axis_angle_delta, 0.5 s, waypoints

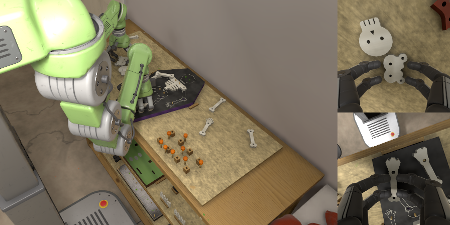R 384 64 38, 0 0 -100, 29 96 0, 8, tips 18 -12 130, 18 12 130, -18 12 130, -18 -12 130. L 484 401 20, 0 0 -100, -66 75 0, 50, tips 18 33 132, 18 -33 133, -18 -33 133, -18 33 133. Base. Camera -52 -669 893, 42 55 -72, 80 -60 2

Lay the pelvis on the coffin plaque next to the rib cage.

right position: 0.0 0.0 -1.2; rotation: 0.52 -0.82 -0.23 0.1; gripper: 0.0; thumb: 0.0 0.1 -0.1; index: 0.0 -0.2 -0.1; middle: 0.0 -0.3 -0.1; ring: 0.0 0.3 -0.2
left position: 0.0 0.0 -0.6; rotation: -0.35 -0.10 0.93 0.8; gripper: 2.7; thumb: 0.0 -0.9 -0.2; index: 0.0 0.7 -0.2; middle: 0.0 0.6 -0.2; ring: 0.0 -0.5 -0.2
base: 0.0 0.0 0.0
